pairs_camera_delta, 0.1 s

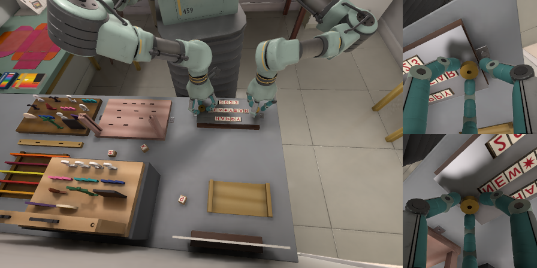R 2 -105 739, 7 49 87, 29 82 -49, 33, tips 0 -24 146, 21 13 146, -21 12 147. L 209 -97 716, 7 49 87, 100 -6 -5, 32, tips 0 24 147, 21 -12 147, -21 -12 147. Base. Camera 640, -7 -49 -87

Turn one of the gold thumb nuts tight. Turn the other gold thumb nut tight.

R: position x=+0 y=+1 z=+0 rotation rx=-1.4 ry=-10.3 rz=-18.3 grip=-9 thumb thumb_x=+0 thumb_y=+4 thumb_z=+0 index index_x=-4 index_y=-3 index_z=+0 middle middle_x=+5 middle_y=-2 middle_z=+0 | L: position x=+1 y=+0 z=+1 rotation rx=-1.4 ry=-10.0 rz=-17.8 grip=-10 thumb thumb_x=+0 thumb_y=-4 thumb_z=+0 index index_x=-4 index_y=+3 index_z=+0 middle middle_x=+5 middle_y=+3 middle_z=+0 | base forward=+0 left=+0 turn_left=+0.0
